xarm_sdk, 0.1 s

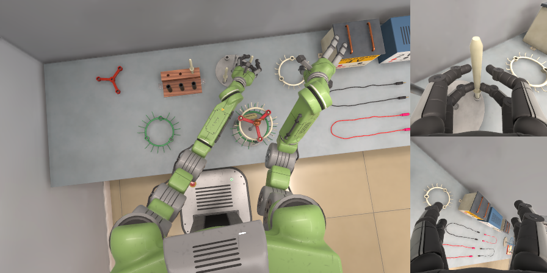R 560 -416 397, 67 -42 -62, 34 -57 75, 126, tips 18 -74 147, 18 74 147, -18 74 147, -18 -74 147. L 672 -229 112, 70 -47 -53, -57 -82 -2, 25, tips 18 20 147, 18 -21 147, -18 -13 143, -18 9 141. Base. Camera 236 -2 1345, 11 1 -99, -11 -99 -2
right.set_servo_cartesian([559.9, -415.6, 397.4, 129.6, -13.7, 46.8])
right.set_gripper_position(850)
right.move_thumb(18.4, -73.9, 146.7)
right.move_index(18.4, 73.7, 146.7)
right.move_middle(-18.4, 73.7, 146.7)
right.move_ring(-18.4, -73.7, 146.7)
left.set_servo_cartesian([672.4, -229.5, 112.0, -178.1, -58.0, -36.0])
left.set_gripper_position(170)
left.move_thumb(18.4, 20.4, 147.0)
left.move_index(18.4, -20.9, 146.7)
left.move_middle(-18.4, -13.1, 143.1)
left.move_ring(-18.4, 8.6, 141.5)
base.move(0.0, 0.0, 0.0)

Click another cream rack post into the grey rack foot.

right.set_servo_cartesian([562.8, -417.5, 396.0, 129.6, -13.7, 46.8])
right.move_index(18.4, 73.6, 146.7)
right.move_middle(-18.4, 73.6, 146.7)
right.move_ring(-18.4, -73.6, 146.7)
left.set_servo_cartesian([675.0, -231.9, 108.8, -178.4, -58.2, -35.8])
left.move_thumb(18.4, 20.3, 147.0)
left.move_index(18.4, -21.0, 146.6)
left.move_middle(-18.4, 5.5, 135.3)
left.move_ring(-18.4, -5.6, 135.0)
base.move(0.2, -0.2, 0.0)
